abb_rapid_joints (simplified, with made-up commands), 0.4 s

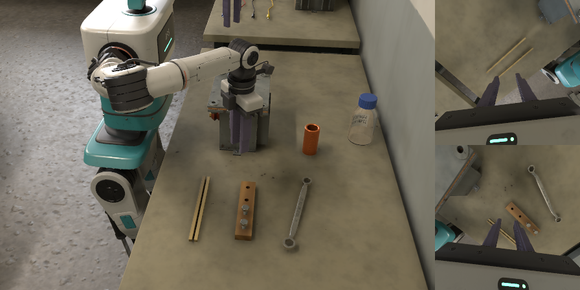R joints 132 58 -122 115 -69 86 14, 395 -276 1054, 0 0 -100, 59 -81 0, 35. L joints 146 82 -112 121 -65 114 11, 300 375 1134, 0 -1 -100, -52 -85 1, 47. Torso joints 392. Base. Camera 476 -1282 1784, -11 80 -59, 99 14 0
T_ROB_R: MoveAbsJ [131.6,58.1,-121.6,115.2,-68.9,86.0,14.0], v10, fine, tool0;
T_ROB_R: g_MoveTo 35.3;
T_ROB_L: MoveAbsJ [145.9,82.3,-112.2,121.0,-65.2,114.2,11.1], v10, fine, tool0;
T_ROB_L: g_MoveTo 46.9;
Set_torso [392.0];
Set_base [0.0,0.0,0.0];

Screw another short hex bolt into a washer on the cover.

T_ROB_R: MoveAbsJ [124.4,67.7,-123.8,109.5,-79.0,84.4,-20.2], v300, fine, tool0;
T_ROB_L: MoveAbsJ [145.9,82.3,-112.2,121.0,-65.2,114.2,11.2], v10, fine, tool0;
Set_base [0.1,0.0,0.0];
